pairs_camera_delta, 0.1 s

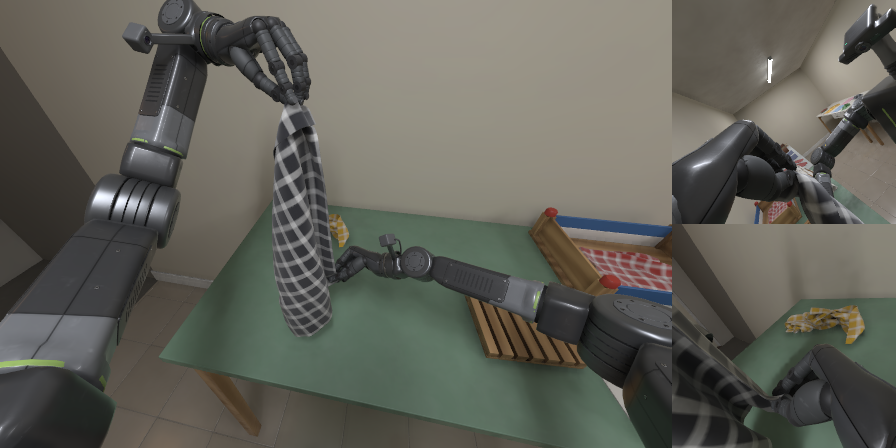R -8 131 637, -81 57 15, -25 -56 79, 0, tips 15 36 125, 20 49 125, 4 49 126, -12 47 122, -28 49 109. L -64 -180 348, 58 80 17, -62 30 73, 0, tips 16 -42 124, 22 -51 126, 3 -46 126, -12 -47 121, -27 -48 109. Base. Head 12 38. Camera 635, 0 -79 -62

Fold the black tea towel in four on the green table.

R: thumb thumb_x=+2 thumb_y=+19 thumb_z=-6 index index_x=-1 index_y=-9 index_z=-3 middle middle_x=+1 middle_y=-6 middle_z=-3 ring ring_x=+0 ring_y=+0 ring_z=+0 little little_x=+0 little_y=+0 little_z=+0 | L: position x=+0 y=+0 z=+0 grip=+1 thumb thumb_x=+1 thumb_y=-12 thumb_z=-4 index index_x=-2 index_y=+12 index_z=-5 middle middle_x=+1 middle_y=+3 middle_z=-2 ring ring_x=+0 ring_y=+0 ring_z=+0 little little_x=+0 little_y=-1 little_z=+0 | base forward=+0 left=+0 turn_left=+0.0
